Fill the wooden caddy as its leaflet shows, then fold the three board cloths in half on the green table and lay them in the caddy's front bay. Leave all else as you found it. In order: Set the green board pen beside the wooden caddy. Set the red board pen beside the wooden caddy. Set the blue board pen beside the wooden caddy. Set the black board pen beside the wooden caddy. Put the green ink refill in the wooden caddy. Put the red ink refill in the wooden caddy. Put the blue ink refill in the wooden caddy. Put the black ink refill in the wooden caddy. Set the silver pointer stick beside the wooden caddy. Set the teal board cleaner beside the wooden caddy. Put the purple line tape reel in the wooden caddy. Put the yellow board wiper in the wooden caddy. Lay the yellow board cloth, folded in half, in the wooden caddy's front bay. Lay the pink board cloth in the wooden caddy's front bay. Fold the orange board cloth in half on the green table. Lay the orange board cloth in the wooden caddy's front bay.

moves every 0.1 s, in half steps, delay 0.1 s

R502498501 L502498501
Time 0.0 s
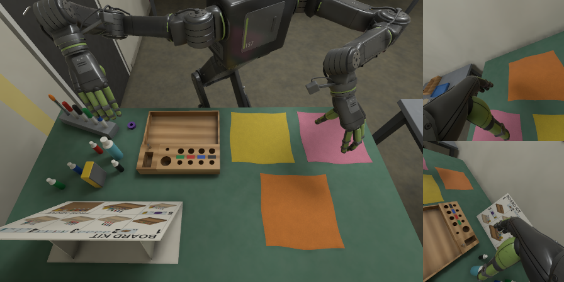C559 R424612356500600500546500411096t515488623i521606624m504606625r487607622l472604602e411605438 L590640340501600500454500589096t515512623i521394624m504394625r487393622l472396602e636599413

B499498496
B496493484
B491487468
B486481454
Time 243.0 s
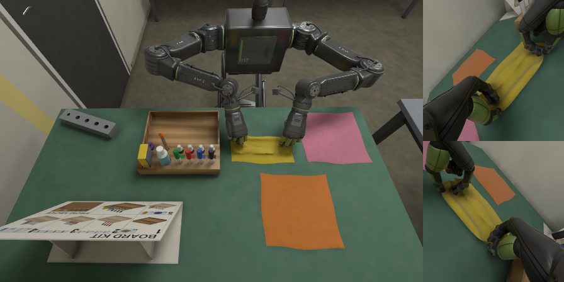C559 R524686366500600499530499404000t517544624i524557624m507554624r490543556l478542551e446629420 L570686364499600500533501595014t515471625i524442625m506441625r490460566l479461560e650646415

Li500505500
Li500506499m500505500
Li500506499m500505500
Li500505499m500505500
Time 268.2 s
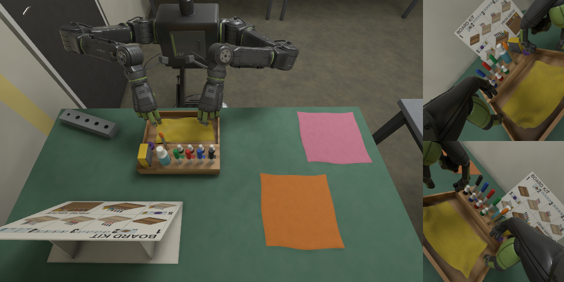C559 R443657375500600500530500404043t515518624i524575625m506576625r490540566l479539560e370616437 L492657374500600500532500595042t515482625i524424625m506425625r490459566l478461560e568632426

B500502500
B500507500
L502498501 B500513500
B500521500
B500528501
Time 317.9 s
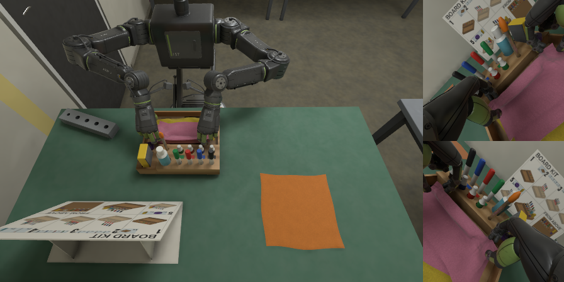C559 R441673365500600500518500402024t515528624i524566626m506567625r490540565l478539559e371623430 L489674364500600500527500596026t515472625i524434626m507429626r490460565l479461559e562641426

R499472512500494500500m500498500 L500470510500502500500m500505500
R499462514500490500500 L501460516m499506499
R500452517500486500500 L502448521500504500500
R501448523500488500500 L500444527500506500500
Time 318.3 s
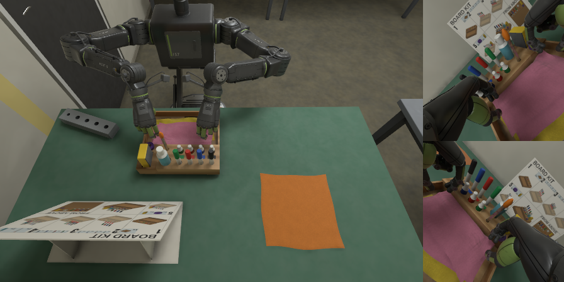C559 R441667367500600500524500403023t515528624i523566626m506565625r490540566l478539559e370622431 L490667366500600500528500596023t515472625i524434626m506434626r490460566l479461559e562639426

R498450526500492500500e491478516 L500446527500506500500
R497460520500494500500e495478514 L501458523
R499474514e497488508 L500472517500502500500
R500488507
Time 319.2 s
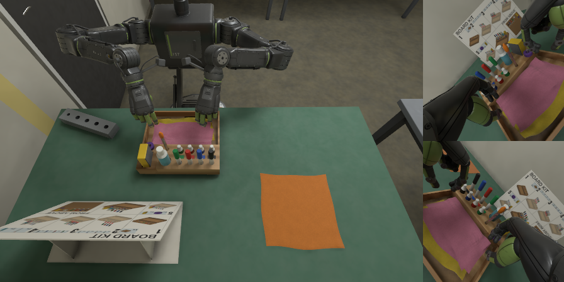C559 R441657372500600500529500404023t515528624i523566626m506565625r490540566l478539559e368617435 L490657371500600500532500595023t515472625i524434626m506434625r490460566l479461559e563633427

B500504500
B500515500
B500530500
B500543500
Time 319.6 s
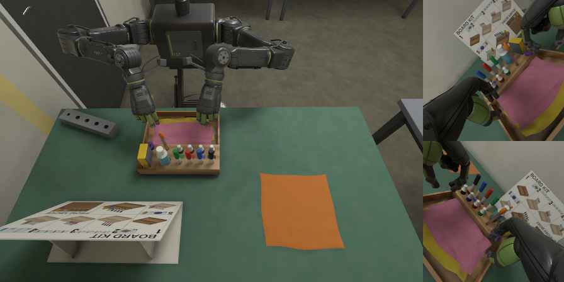C559 R443657372501600500529500404023t515528624i523566626m506565625r490540566l478539559e370617435 L492657371501600500532500595023t515472625i524434626m506434625r490460566l479461559e565633427

B500551501
B500554501
B500552501
B500544500
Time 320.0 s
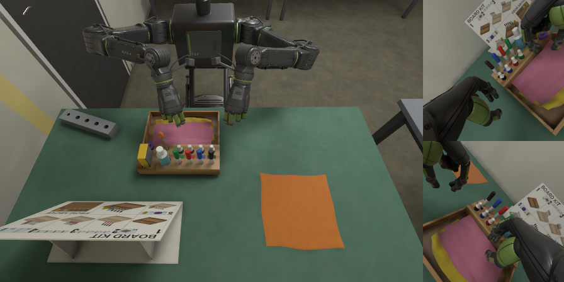C559 R471657371500600500530500405023t515528624i523566626m506565625r490540566l478539559e397617434 L520657371500600500532500595023t515472625i524434626m506434625r490460566l479461559e592633427

B500532500
B500517500
B501507500
B504508500
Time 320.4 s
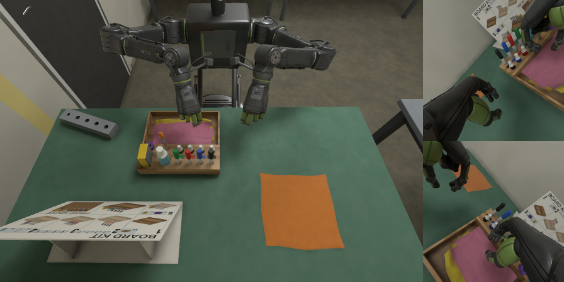C559 R481657371500600500530500405023t515528624i523566626m506565625r490540566l478539559e406617434 L529657371500600500532500595023t515472625i524434626m506434625r490460566l479461559e601633427

B509518500
B514530501
L517502497500500503500 B517540501
B521548501
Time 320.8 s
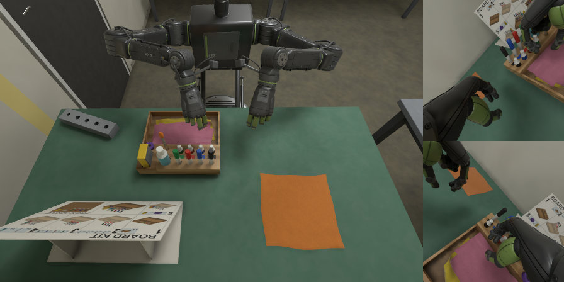C559 R488657367501600500530500405023t515528624i523566626m506565625r490540566l478539559e414617430 L537657366501600500532500595023t515472625i524434626m506434625r490460566l479461559e609633423

B523553501
B525556501
B526558500
B527559500
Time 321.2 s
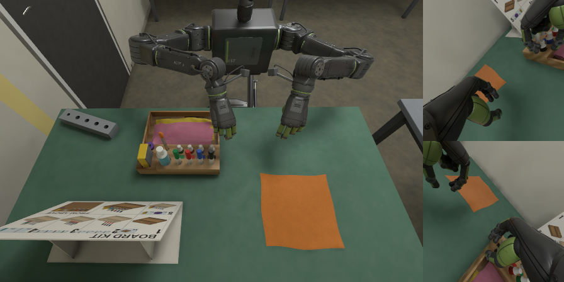C559 R513657356500600500530500405023t515528624i523566626m506565625r490540566l478539559e437617419 L562657355500600500532500595023t515472625i524434626m506434625r490460566l479461559e632633413

B526558501
B524555501
B522550501
B519543501
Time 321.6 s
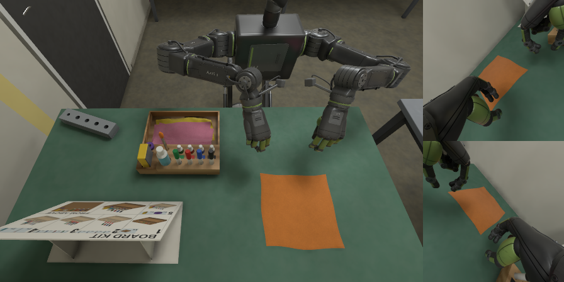C559 R541657343500600500530500405023t515528624i523566626m506565625r490540566l478539559e467617405 L591657342500600500531500595023t515472625i524434626m506434625r490460566l479461559e663633399

B515535501
B511526500
B507515500
hold
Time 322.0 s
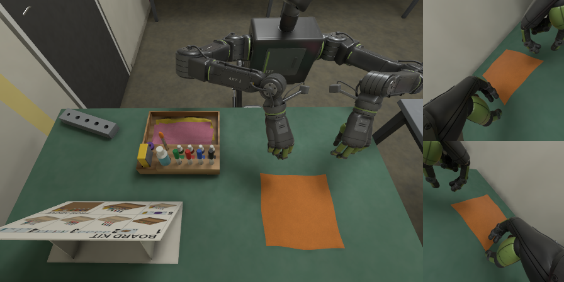C559 R553657337500600500530500405023t515528624i523566626m506565625r490540566l478539559e478617400 L602657337500600500531500595023t515472625i524434626m506434625r490460566l479461559e673633394

hold
hold
hold
hold
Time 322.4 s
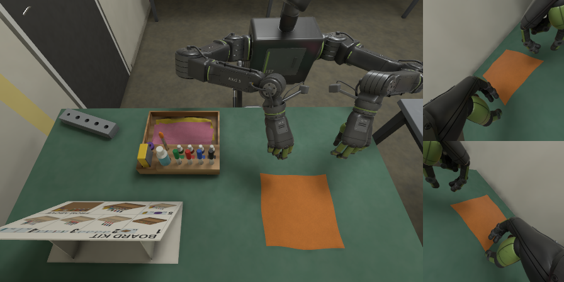C559 R552657338500600500530500405023t515528624i523566626m506565625r490540566l478539559e479617399 L601656337500600500531500595023t515472625i524434626m506434625r490460566l479461559e674633394

hold
hold
hold
R498502493t500493500i500507500m500507500 L498502493t500507500i500493500m500493500
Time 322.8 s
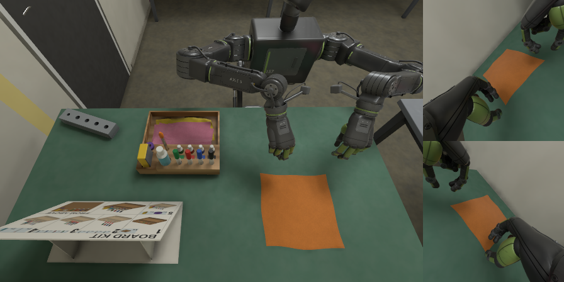C559 R553657337500600500530500405023t515528624i523566626m506565625r490540566l478539559e479617399 L602657337500600500531500595023t515472625i524434626m506434625r490460566l479461559e675633394

R497506480500502500500t500482500i500519500m500519500 L497508480500498500500t500519500i500481500m500481500
R493516463500504500500t500483500 L495518459
R488524445500504500500 L491524441500496500500
R487532429500506500500 L487532426500494500500
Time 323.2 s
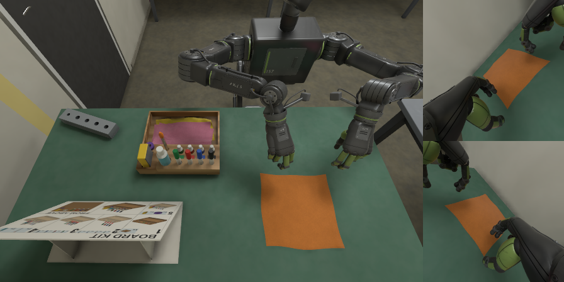C559 R552660331500600500529500404056t515512624i523583626m506583625r490540566l478539559e481618397 L601660330500600500530500595056t515489625i524417626m506417625r490460566l479461559e672634392

R486534421498506499500 L487536419498494499500
R484534419498506499500e536524471 L487536416497494500500
R484534419497508500500e543522472 L487538416499494502500
R486538421497508500500e550526469 L487540416498494499500
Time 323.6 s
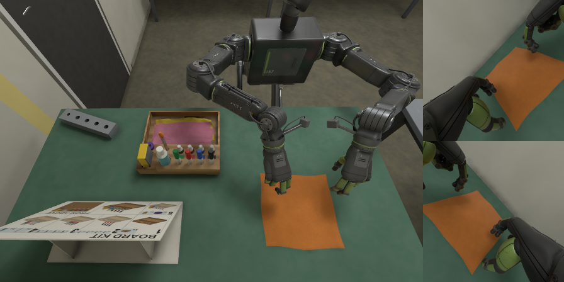C559 R549668313500600501524501403060t515509624i523584626m506584625r490540566l478539559e488624391 L598668312500600501526499597060t515491625i524416626m506415625r490460566l479461559e662637386

R487544426499508502500e551536470 L488544422498494499500
R490548443497506500500e540538475 L490550439
R494552464e527534483 L494554461497498500500
R497540483 L499542482
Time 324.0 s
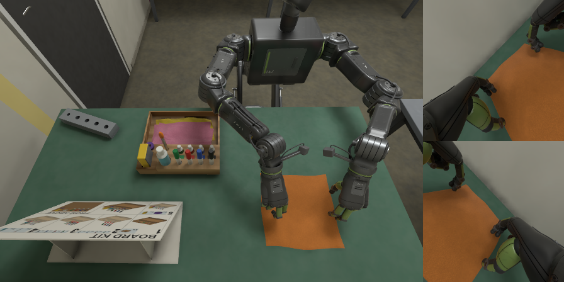C559 R546678298500600500519500402060t515509624i523585626m506584625r490540566l478539559e498631386 L596679296500600501523499597061t515491625i524416626m506415625r490460566l479461559e648641381

R500526497 L501528496
R500516503 L502516501
R500512503500500500500 L500512503
R499508502 L500510503
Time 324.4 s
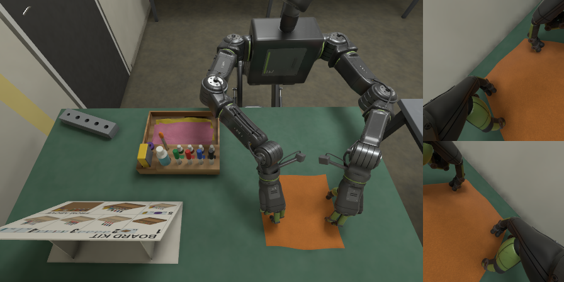C559 R546684297500600500519500402060t515509624i523585626m506584625r490540566l478539559e499635385 L596685295500600500522500597061t515491625i524416626m506415625r490460566l479461559e646645381

R500506503 L500508503
R500504503
hold
hold
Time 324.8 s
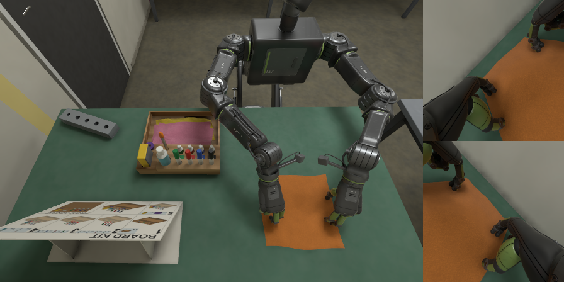C559 R546686297500600500519500402060t515509624i523585626m506584625r490540566l478539559e499636384 L596686295500600500522500597061t515491625i524416626m506415625r490460566l479461559e646646381

R500502500t500506500i500496500m500495500 L500502500t500495500i500505500m500505500
R501504498 L500504497
R501504498i500496500m500495500 L500504497i500505500
R501504498t500505500i500496500m500495500 L500504497i500505500m500505500
R501504498i500496500m500495500 Li500505500m500505500
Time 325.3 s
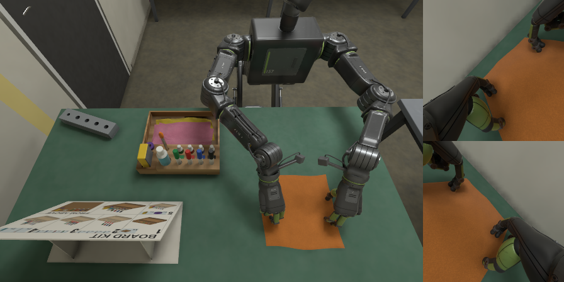C559 R546686296500600500519499402054t515512624i523582626m506581625r490540566l478539559e500636384 L596686294500600500522500597056t515491625i524420626m506418625r490460566l479461559e645646380

R501504498i500495500m500495500 L498504499t501500500i500505500m500505500
R501504498i500495500m500495500 L500504497i500506500m500505500
R501504498t500505500i500495500m500495500 L500504497i500506500m500505500
R501504498i500494500m500495500 L498504499t500499500i500506500m500505500
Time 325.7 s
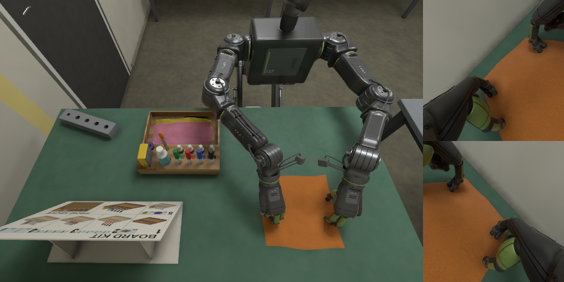C559 R546686295500600500519500402049t515514625i524579626m506576625r490540566l478539559e501636384 L596686293500600499522501597054t515492625i524425626m506422625r490460566l479461559e644646380

R501504498t500505500i500494500m500495500 L500504500t500499500i500507500m500505500
R501504498i500494500m500495500 L500504500i500507500m500505500
Rt500506500i500493500m500495500 L498504499i500508499m500505500
R502504501i500493500m500494500 Li499504499m500505500
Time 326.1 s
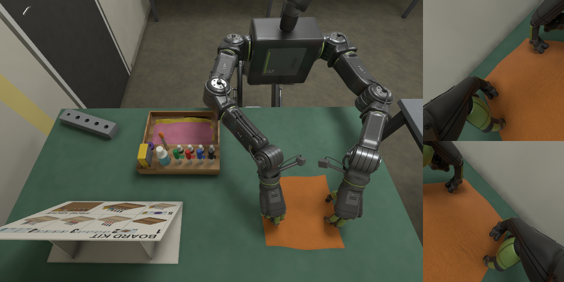C559 R547686294500600499519499402042t515516625i524574626m506571626r490540566l478539559e502637383 L595686292500600499522501597049t515492624i524429626m506428625r490460566l479461559e643646380

R501504498t500506499i500492499m500494499 L499506502m500505500
Rt500506500i500491499m500494500 L499504502m500505500
R502504501t500506500i500491499m500494500 L498504499m500505500
R503504500t500505500i500497499m500495500 L498504499m500505500
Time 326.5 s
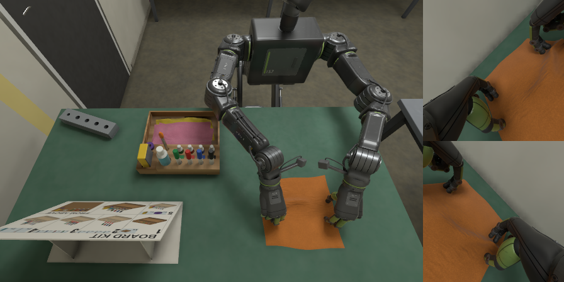C559 R547686293500600499519499402031t515522624i524570626m507565625r490540566l478539559e503637383 L595686291500600499522501597046t515493624i524432625m506432625r490460566l479461559e642646380

R503504500t500507500m500494500 L500504500t501488499i500505499m500504498r500500499l500500499
R501504498t501503500m500494500 L498504499t502476497i499510497m500509496r500500497l500500497
R501504498t501503499m500494499 L498504499t502467494i498515496m499514494l501500497
R501504498m500493499 Lt502470494i498513497m499512496r500500497
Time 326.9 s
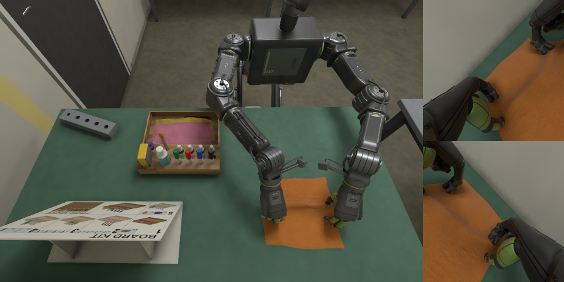C559 R547685293500600500519500402025t514522625i524567625m507559626r490540566l478539559e504637383 L595686291500600500522500597034t515487624i523438624m506438624r490460565l478461558e640645380

Rm500494499 Lt502480495i499511498m500510498r500500497l501499498
Rm500495500 Lt499508504i502495503m501495505r500500503l500500503
Rm500494500 Lt498514505i502491503m501497505
R500504503 Lm500499503
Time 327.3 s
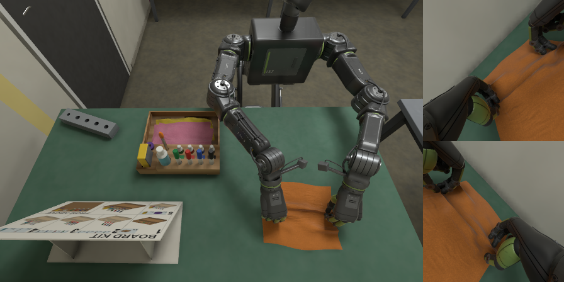C559 R547686292500600500519500402022t515522624i524567625m507552626r490540566l478539559e505637383 L595687290500600500522500597003t516465622i523447623m506447623r490460564l479461557e639645380

Rt501508499i499498500m499497498 Lm500502501
Rt502518496i499492498m498493495r500500497l501500498 Lt499507501m500504501
Rt503527492i498487497m498488493
Rt503527490i498487496m499489493r500500497l501501497 Lm500505500
